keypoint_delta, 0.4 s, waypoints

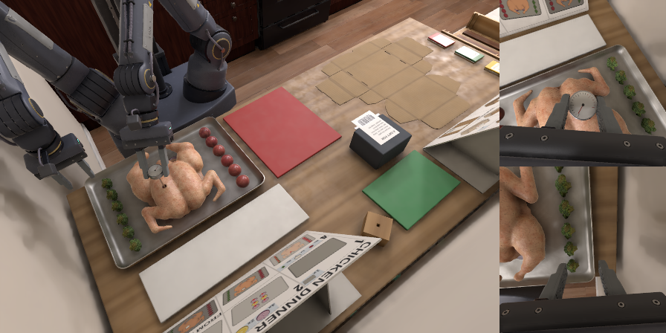R -475 603 406, 0 100 0, -83 0 -56, 47. L -276 599 414, 5 82 -57, -100 0 -9, 38. Base. Camera 742, -6 82 57, 100 7 0

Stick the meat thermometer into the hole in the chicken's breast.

R500500500 L500525500510500501491500500 B500500500
